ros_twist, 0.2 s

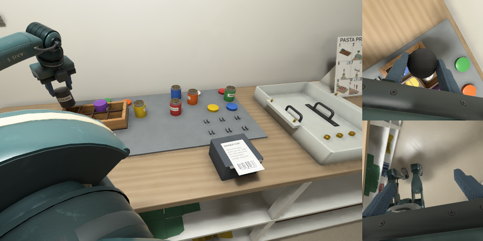R 391 -280 401, 0 0 -100, 0 -100 0, 110. L 166 772 157, -6 41 -91, 98 18 1, 51. Base. Head 45 39. Camera 90 60 453, 55 55 -63, 70 -71 0

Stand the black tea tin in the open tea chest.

right_twist: {linear: {x: 0.000, y: 0.000, z: 0.000}, angular: {x: 0.00, y: 0.00, z: 0.00}}
right_gripper: {position: 0.110}
left_twist: {linear: {x: -0.013, y: -0.018, z: -0.025}, angular: {x: 0.02, y: 0.00, z: 0.03}}
left_gripper: {position: 0.040}
cmd_vel: {linear: {x: 0.000, y: 0.000}, angular: {z: 0.00}}
head: {pan: 0.00, tilt: 0.00}
